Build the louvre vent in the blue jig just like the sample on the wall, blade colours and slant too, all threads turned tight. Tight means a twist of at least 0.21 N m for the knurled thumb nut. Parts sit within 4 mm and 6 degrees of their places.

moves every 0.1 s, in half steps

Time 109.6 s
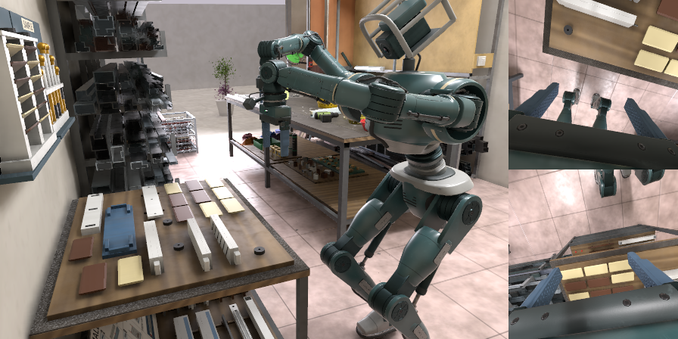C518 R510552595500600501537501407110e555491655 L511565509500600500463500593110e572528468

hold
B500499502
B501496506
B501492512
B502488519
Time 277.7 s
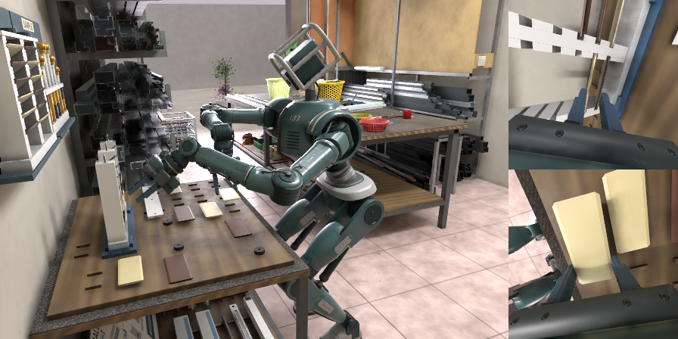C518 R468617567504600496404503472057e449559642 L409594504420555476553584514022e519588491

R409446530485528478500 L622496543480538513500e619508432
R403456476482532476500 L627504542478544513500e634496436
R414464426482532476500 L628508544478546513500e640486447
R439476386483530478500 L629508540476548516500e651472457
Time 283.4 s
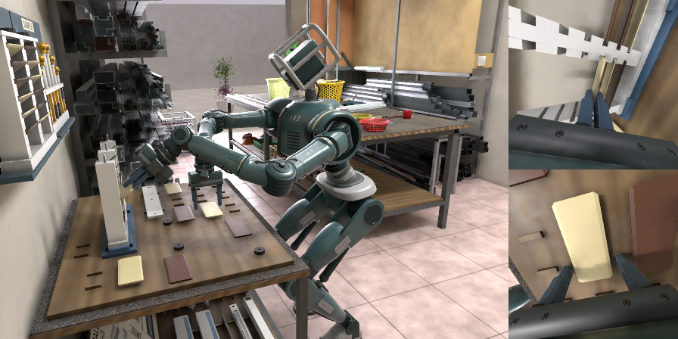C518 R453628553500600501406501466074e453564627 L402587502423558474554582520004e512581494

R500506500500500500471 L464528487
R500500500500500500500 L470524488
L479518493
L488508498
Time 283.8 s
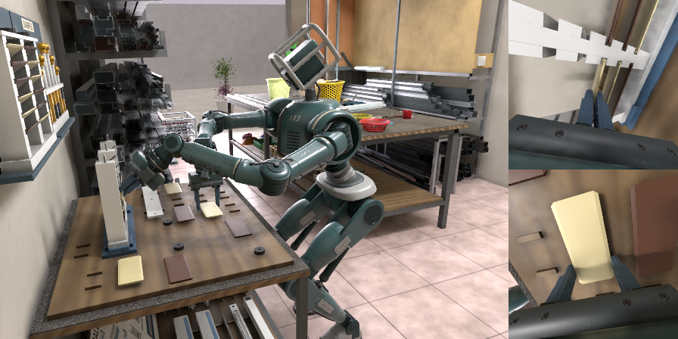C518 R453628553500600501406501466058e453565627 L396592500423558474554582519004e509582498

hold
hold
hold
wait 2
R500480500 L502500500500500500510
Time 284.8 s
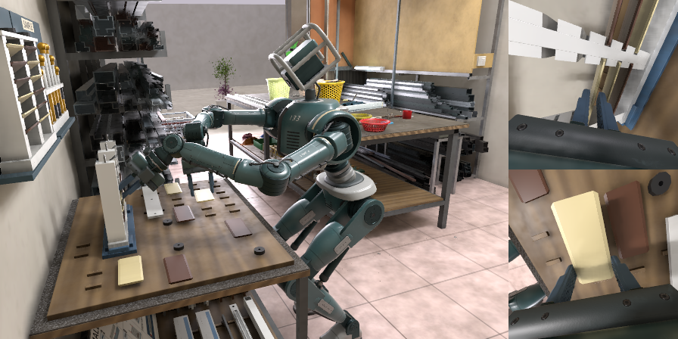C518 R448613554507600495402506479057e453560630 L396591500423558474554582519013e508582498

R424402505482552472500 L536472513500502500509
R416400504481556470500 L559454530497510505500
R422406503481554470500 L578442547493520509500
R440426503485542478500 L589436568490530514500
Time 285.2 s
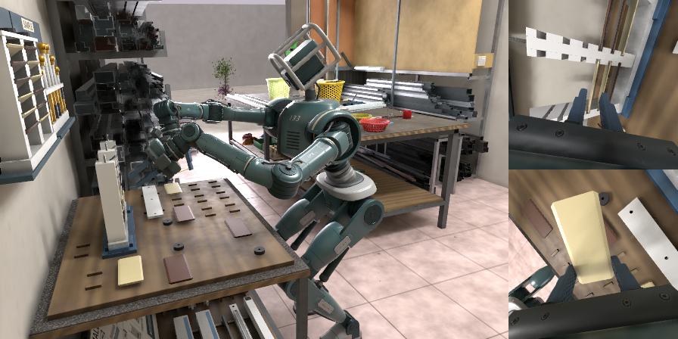C518 R431593554523595477405526515057e452555633 L410581507418553479552585512022e516582491

R458452502490528485500 L593438583486540516500e566494452
R478478501495514493500 L595446593485546520500e568494456
L592460602485548520500
L579488614485550520500
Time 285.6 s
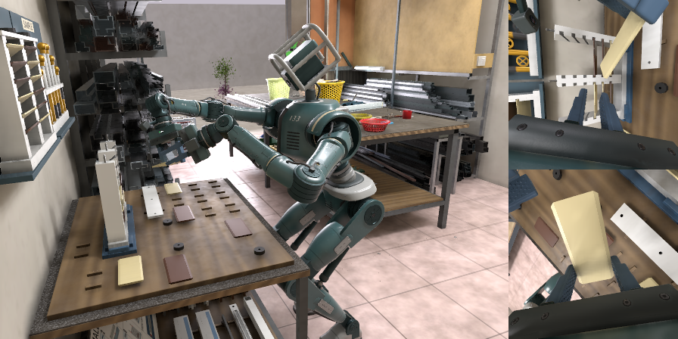C518 R427588555525593471408532523057e453554632 L429572527408540501539591487022e529582482

L564512616485550520500
R500500500 L536532592487540518500
L513536559490528514500
L500526528
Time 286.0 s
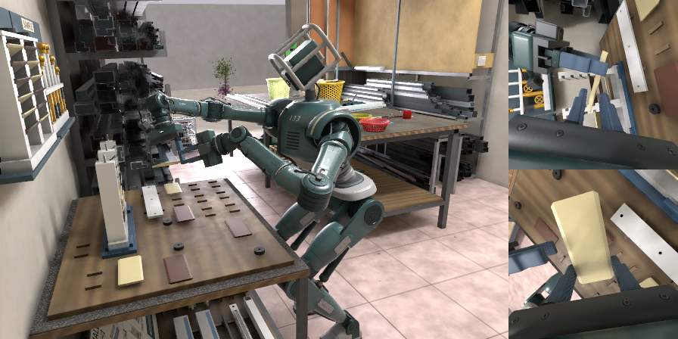C518 R427588555524593471408531523057e453553633 L435578543407531522524593471022e535588481

L499510510500506502500e504498499
L500500502500502500500
hold
L496502501
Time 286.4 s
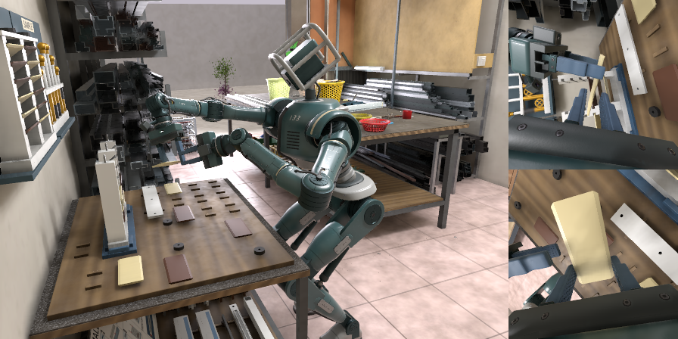C518 R427588555524593471408531523057e453553633 L435578544407530523523593470022e535587481

L482508503
L467516509500498500500
L459520510
L461516510500498500478
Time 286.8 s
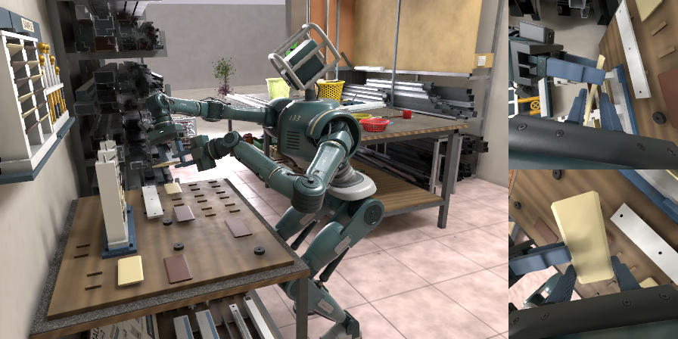C518 R427588555524593471408531523057e453553633 L428581545407531522524593471021e531590484

L477508505
hold
hold
L500500500
hold
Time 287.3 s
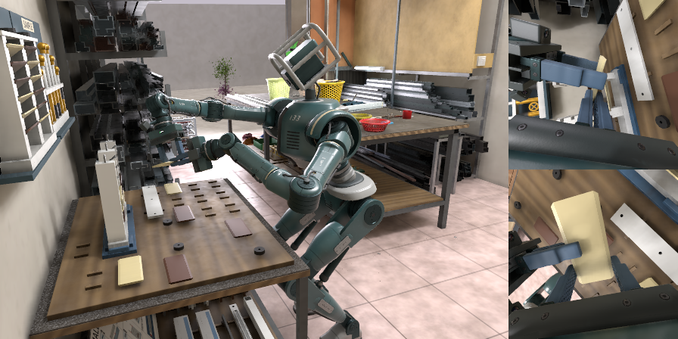C518 R427588555524593472408531523057e453553633 L426582546407530521524593471004e529591485

R500500500500500500517
hold
hold
R500498500
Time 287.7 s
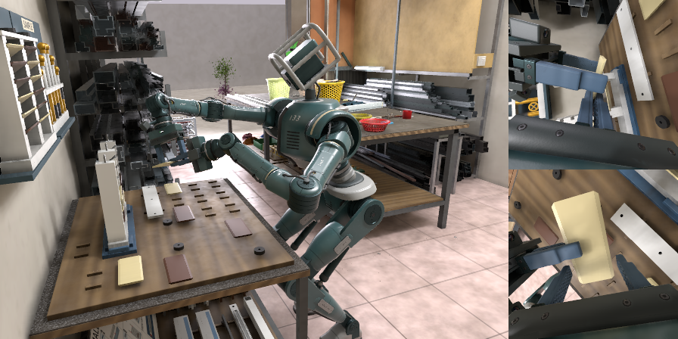C518 R427588555524593472408531523074e453553633 L426582546407531521524593471004e529591485

hold
hold
R498496500
R495482505
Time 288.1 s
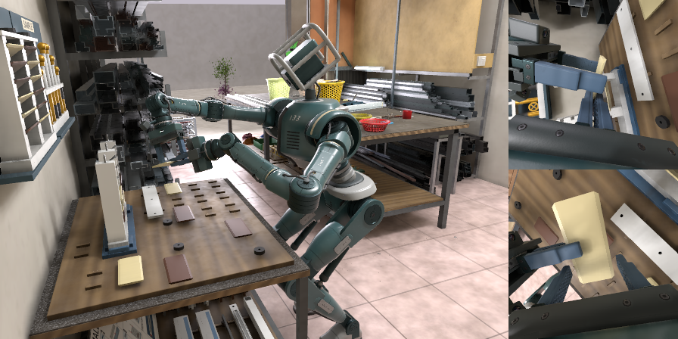C518 R427588555524593472408531523074e453553632 L426582546407531521524593471004e529591485

R494464511 L498498498
R504444526 L483494494503490495500
R518430538 L464490489506478489500
R538420553 L433484482513458482500e418482548
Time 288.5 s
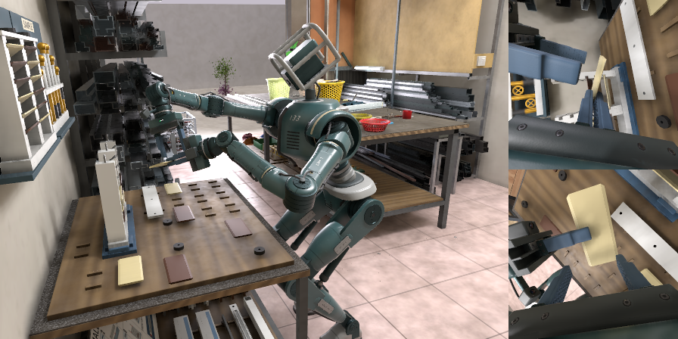C518 R428577559524593471408531523074e453548636 L423581545407533516529592475004e524590488

R559420558 L409476473521442477500e393466572
R568424563500500500500e498462581 L399472471522432472500e384452594
R567428559 L405474472522434472500e394442605
R551444547500500500500 L428480478517448479500
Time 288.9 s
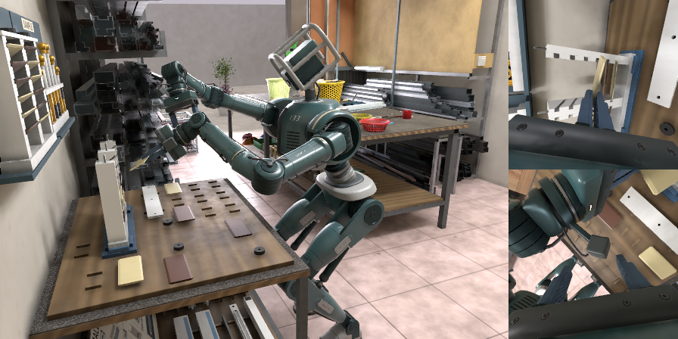C518 R440561571524593471408531523074e452540652 L403576539415550483550586506004e502581505

R535462529 L453486485512464486500
R518482513 L478494491505482493500
L493498497502494498500
hold
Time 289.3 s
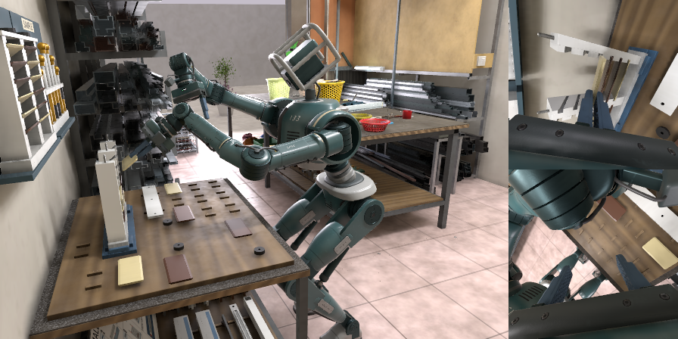C518 R445556576524593471408531523074e453538656 L397574537423557472553582519004e496576514

hold
L494504499
L487508496
L481514495500502500500
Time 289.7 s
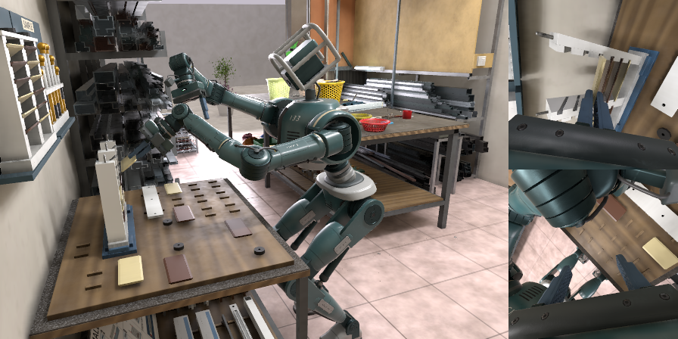C518 R445556575524593471408531523074e453538656 L396575537423557472553582520004e495576515

L479516495
L475520492
L470522490
L466524489e496494511
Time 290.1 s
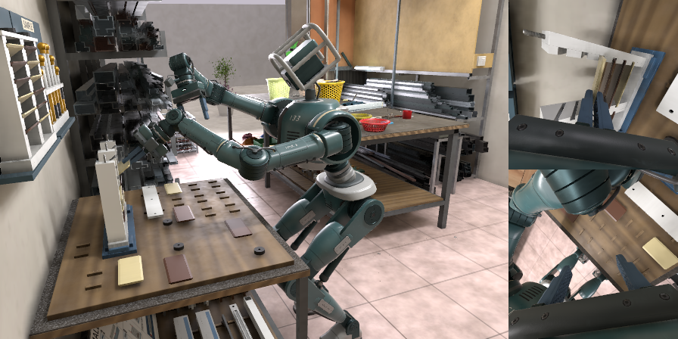C518 R445556575524593471408531523074e453538656 L391579535422557473554582519004e494576517

L464526489e494486511
L470520488e495486509
L481514493
L492508497
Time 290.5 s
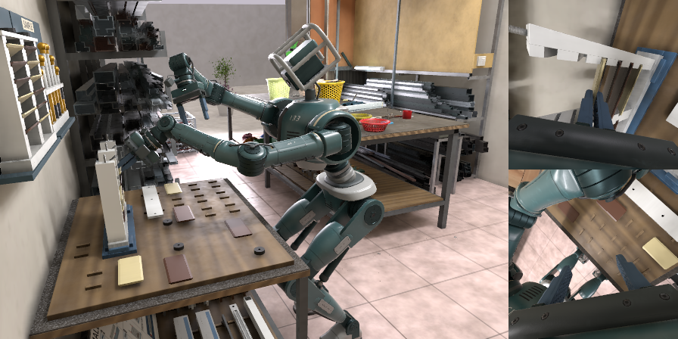C518 R445556575524593471408531523074e453538656 L384583533422557473554582519004e493574519

hold
hold
hold
L500500500500500500510
L500500500500500500509
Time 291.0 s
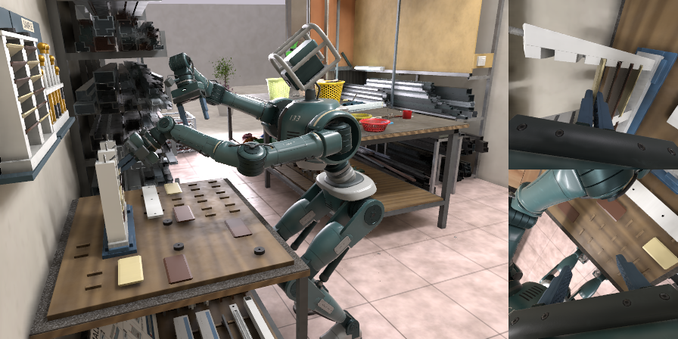C518 R445556575524593471408531523074e453538656 L384584533422557473554582519007e493574519

hold
hold
L500498500
hold
L511492504
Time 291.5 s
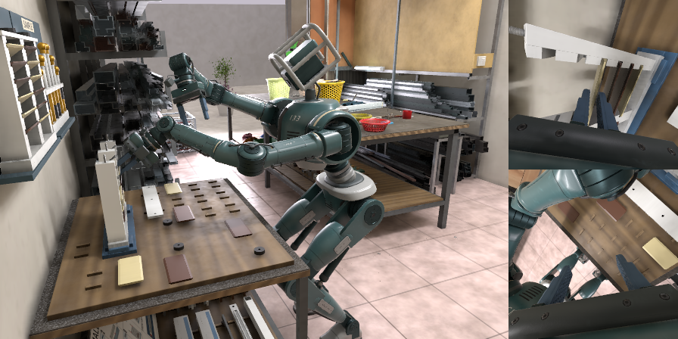C518 R445556575524593471408531523074e453538656 L384583533422557473554582519013e493574519

L528480510
R494508499500496502500 L547458505
R483522496503488506500 L563436491
R473550484508480511500 L568418466
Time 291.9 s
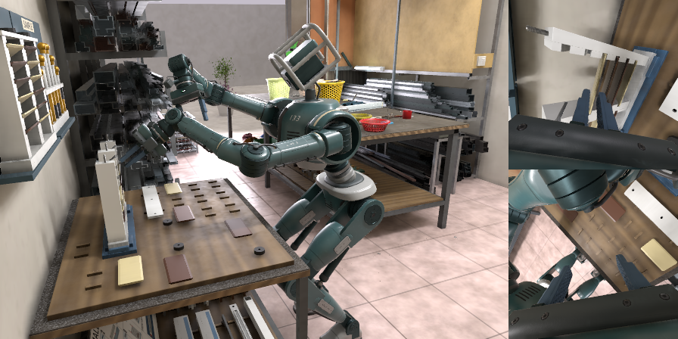C518 R443558575523593472406529520074e452539655 L393576533422557473553582519013e496573513

R466582465511472517500 L564410438502500498500
R464606449513468518500 L549414410
R465616442513466518500 L533426392
R471616438513466518500 L515448395
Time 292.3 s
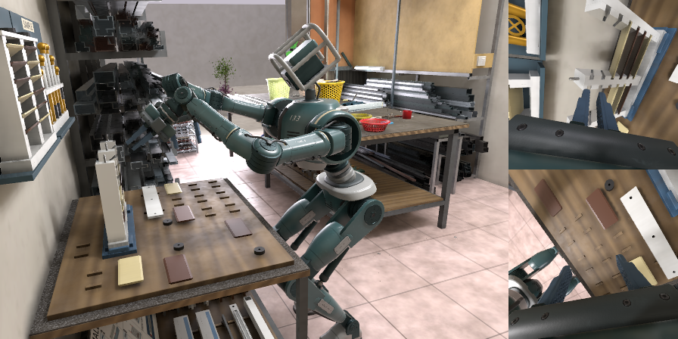C518 R437578566517597485401517500074e452546642 L404558517423558474554582519013e503566502

R473616437511466519500 L502470417
R476614435511468519500 L494490448
R478612434511468519500 L496496476
R485594442511470517500
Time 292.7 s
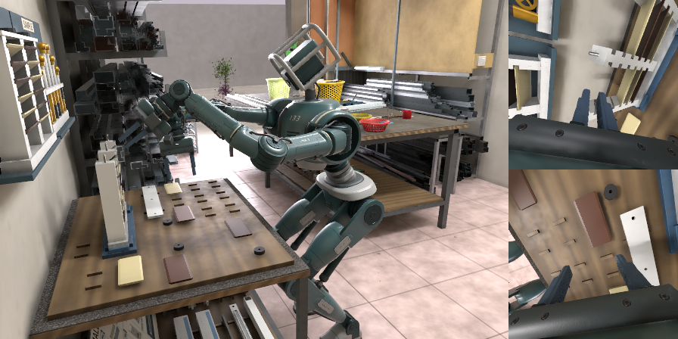C518 R432602553507600497403506477074e456555624 L404554505423558474554582520013e506564499

R491568455508478515500
R496540472503488510500
R500516488501494504500
hold
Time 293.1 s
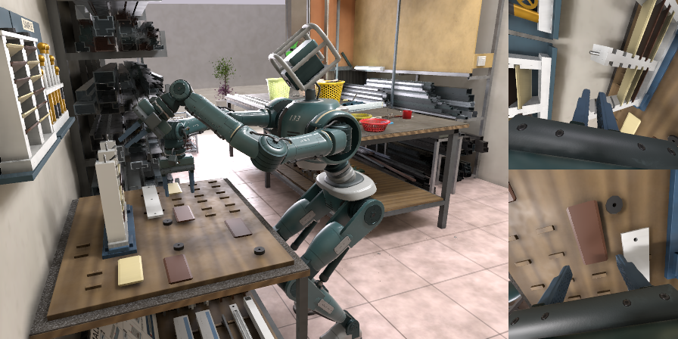C518 R431612547500600501406501466074e461559615 L404554505423558474554582520013e506564499

R500498500
hold
R500510500
R500530500
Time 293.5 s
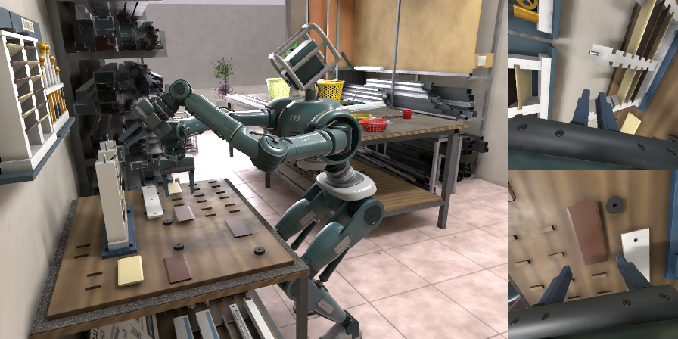C518 R431613546500600501406500466074e461560615 L404554505423558473554582519013e506564499

R498550500
R498564500
R498562500498500502500
R500550500
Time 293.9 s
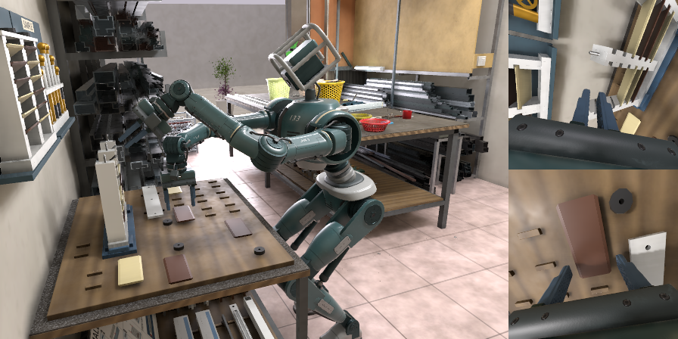C518 R431625547500600500406500466074e460566616 L404554505423558474554582520013e506564499

R500530500
hold
R500504500
hold
R500500500500500500471
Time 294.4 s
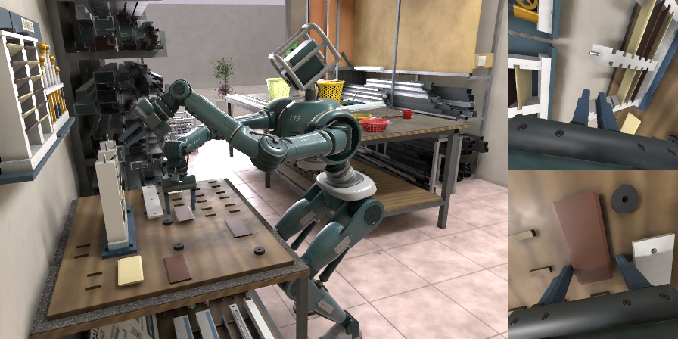C518 R431628547499600500406499466074e459568616 L404554505423558473554582520013e506564499

hold
hold
hold
hold
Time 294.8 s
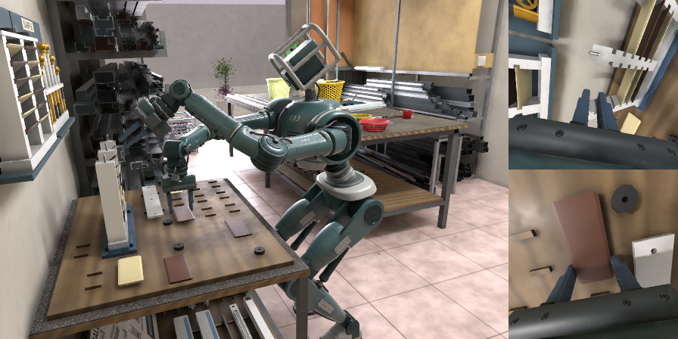C518 R431628547499600500406499466057e459568616 L404554505423558473554582520013e506564499

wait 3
R500484500
R500466500
R500456500
R502458500
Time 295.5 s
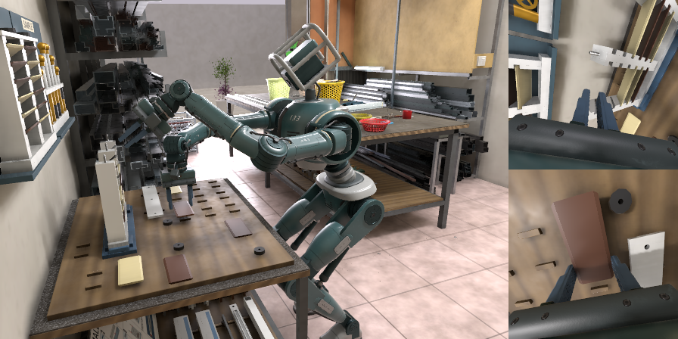C518 R431622547499600500406499466057e459565616 L404554505423558473554582520013e506564499

R502474500
hold
hold
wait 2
R500496500 L500496500
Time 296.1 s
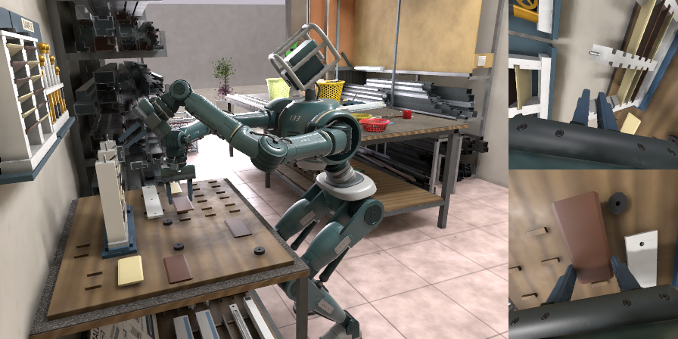C518 R431619546499600500406499466057e460563616 L404554505423558473554582520013e506564499

R500486500e502484498 L500486500e500486498
R500470500e502470498 L500470502e500472498
R500456500e500458500 L500456500e498458500
R500448500e500454500 L500450500e498452500
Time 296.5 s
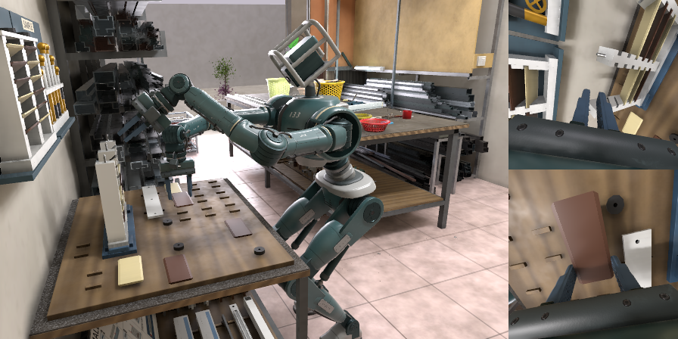C518 R431613546499600500406500466057e460558616 L404549505423558474554582520013e505559499

R500450500e500452500 L500450500e498452500
R500454500e502454498 L500452502e500454498
R500458500e502456498 L500458500e500456498
R500462500e500462500 L500462500e500462500
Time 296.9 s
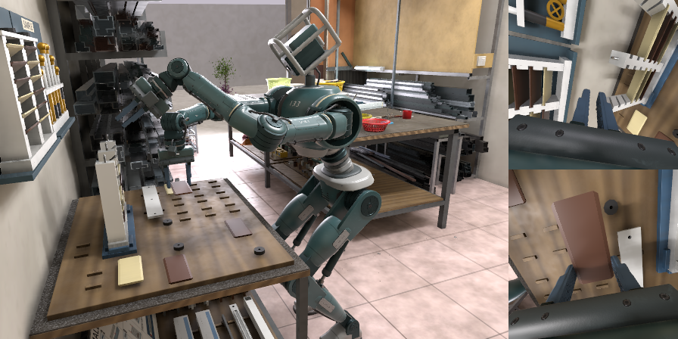C518 R431603546499600500406500466057e460548616 L404539505423558474554582519013e505549499

R500464500e500464500 L500464498e500464498
R500462500e500462500 L500462500e500460498
R500460500e500460500 L500460500e500460500
R500464500e500464500 L500464500e500464500
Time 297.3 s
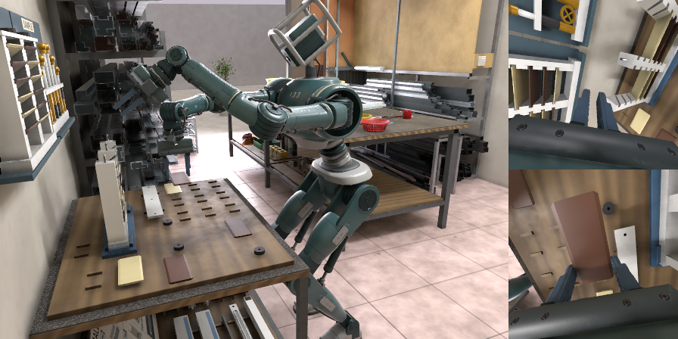C518 R431596546499600500406500466057e460540616 L404531505423558473554582520013e506541499

R500468500e500468500 L500468500e500468500
R500476500e500474500 L500478500e499476496
Re500484500 Le501486494
hold
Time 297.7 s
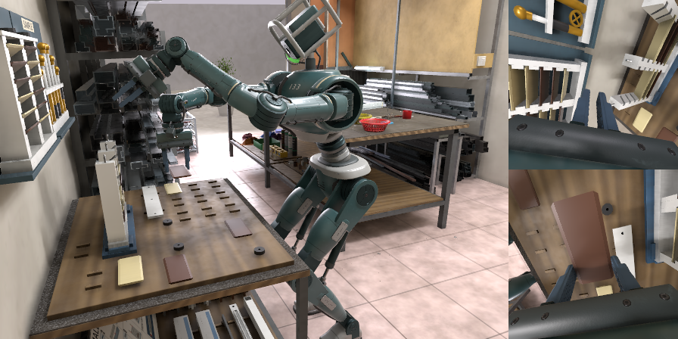C518 R431590546499600500406500466057e460534616 L404526505423557474554582519013e506536499

hold
hold
hold
B500501500
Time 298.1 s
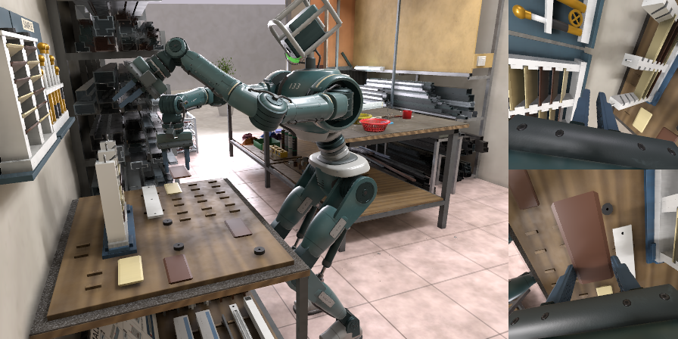C518 R431591546499600500406500466057e460535616 L404526505423558473554582519013e506536499

L500498500 B500504500
B500510500
B500517500
B500523500
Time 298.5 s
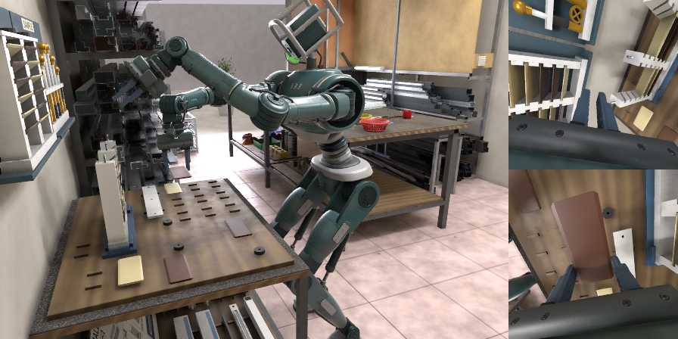C518 R432591543499600500406499466057e461535613 L405526502423558473554582519013e507536495

B500528499
B500532499
B500535499
B500536500
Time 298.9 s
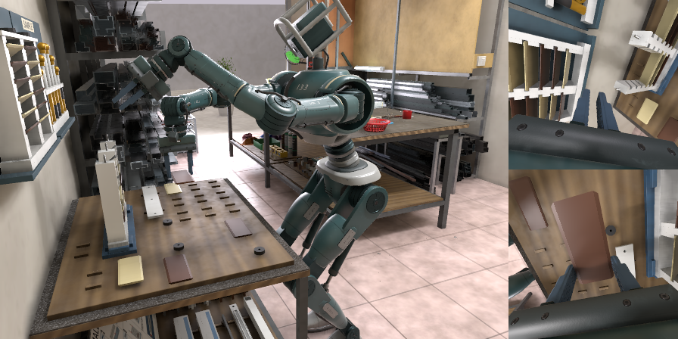C518 R436591531499600500406499466057e465535601 L409526490423558474554582519013e511536484

B500536500
B500535500
B500533499
B500530499
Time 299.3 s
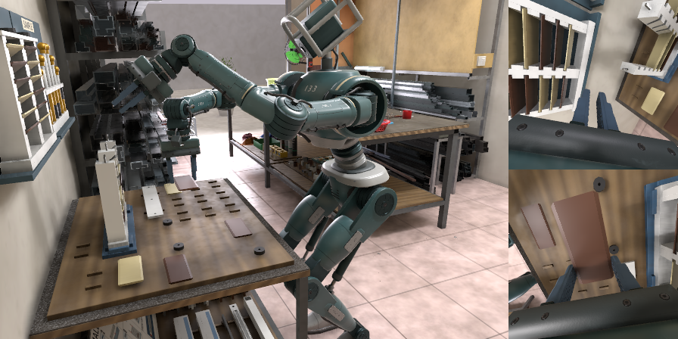C518 R441591517499600500406499466057e470535587 L414526476423558474554582519013e516536470

B500525500
B500520500
B500513500
B500507500
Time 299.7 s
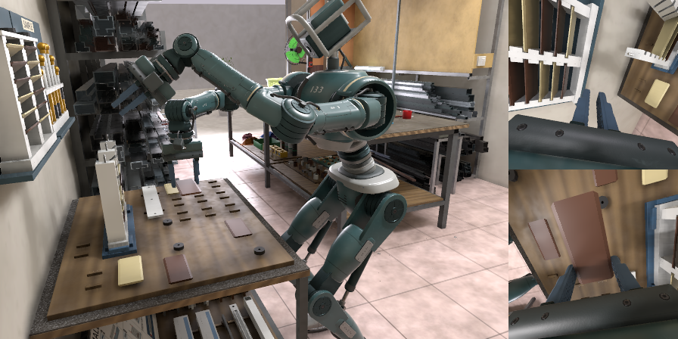C518 R444591509499600500406499466057e473535579 L417526468423558474554582519013e519536461

hold
hold
hold
hold
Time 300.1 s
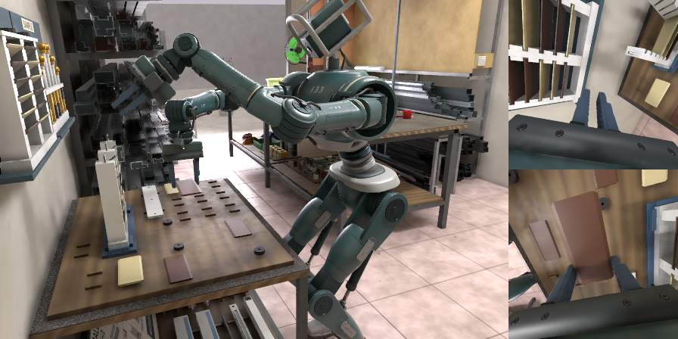C518 R444591509499600500406499466057e473535578 L417526467423558474554582519013e519536461

R500498500500502498500 L502502502500500500509
R501490506497508492500 L516506514498506502500
R502480512494518485500 L535516529497512505500
R504460524490532473500 L557534554493522507500
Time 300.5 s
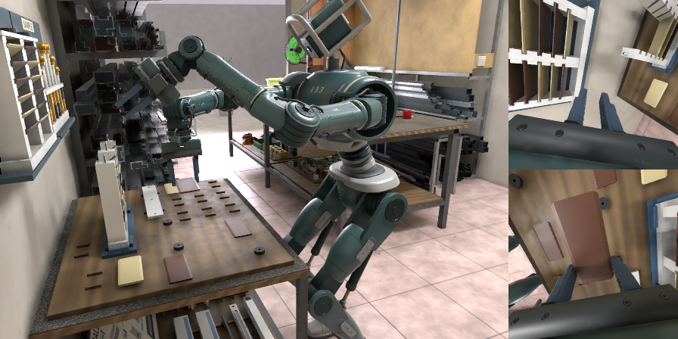C518 R444589510505600498404504472057e472534580 L421528470421556476554583516022e522538458

R504444530486546462500 L574552574491528507500
R503434534485552454500 L583566585491532507500
R501436534485550454500 L584570587491534509500
R500450526489540463500 L579576585489534510500
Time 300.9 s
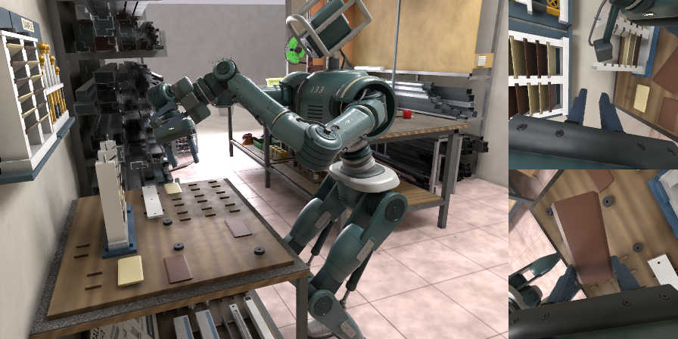C518 R445577516530594482405531504057e467533590 L437540486414550490550587499022e533551449

R500468516493526477500 L577580586489534508500e557548475
R503484506496512488500 L573586584491534507500e556542480
L566586579491532509500
L543572560493528507500
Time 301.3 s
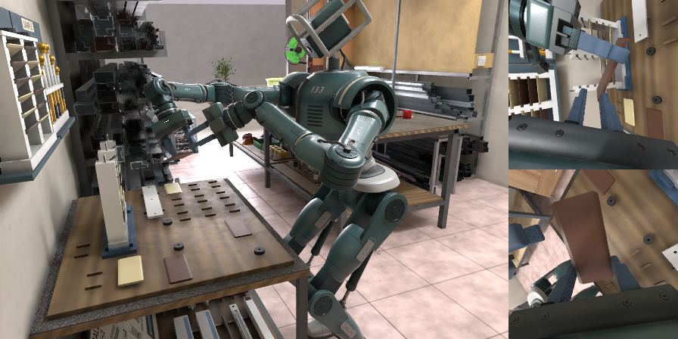C518 R445572519538589474410542515057e465534595 L452557503410544507542589482022e545561445

L520552538493522505500
L504528516
hold
hold
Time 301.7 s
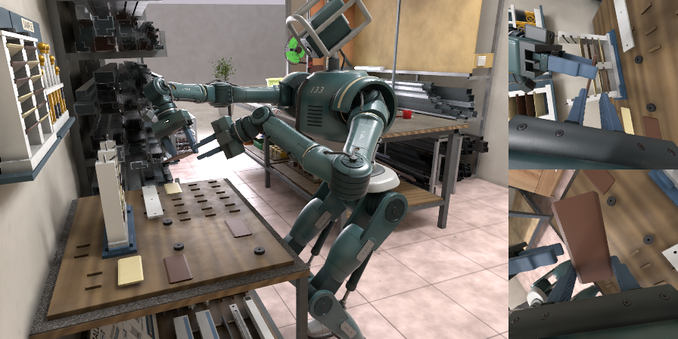C518 R445572518538589475410542514057e465534595 L454564508410542514538589475022e548565445

L500500500
L496500501
L480498503
L463498508498500500500
L453506509
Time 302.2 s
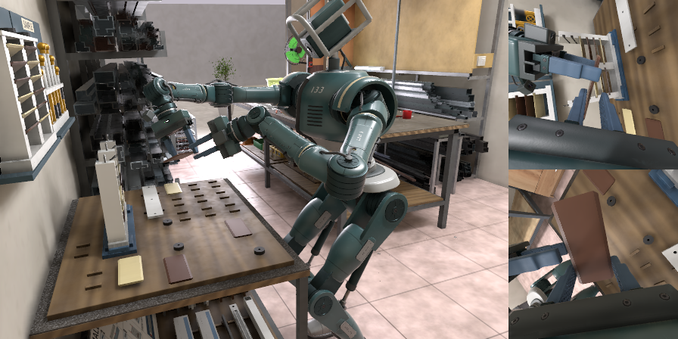C518 R445572518538589475410542514057e465534595 L450564509410542514538589475022e545565447

L456514506500500500478e472504516
L472512504
hold
L500500500
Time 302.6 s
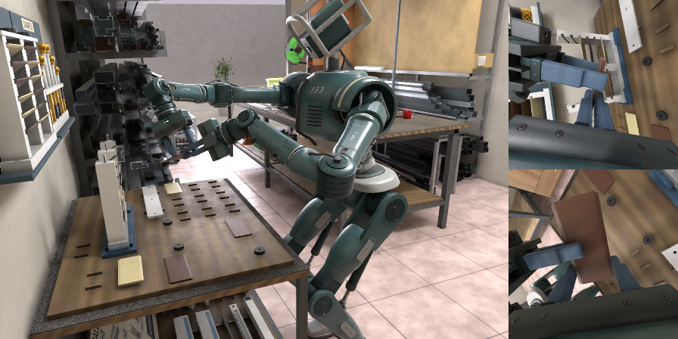C518 R445572519537589475410542514057e465534595 L444566510410542514538589475005e541566449

hold
hold
R500502502500500500517
R500500502 L500500500
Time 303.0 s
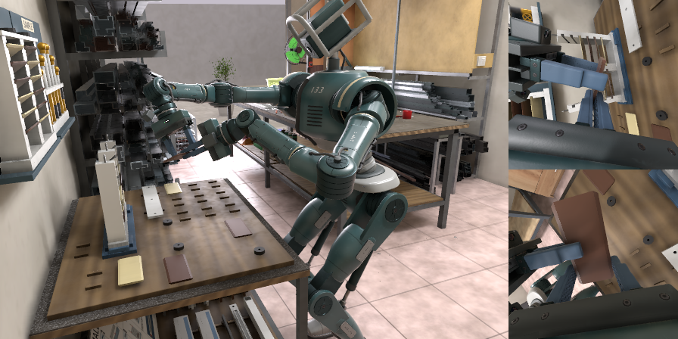C518 R445572519537589475410542514062e465534595 L444566510410542514538589475004e541566449

hold
hold
hold
hold
R498496500
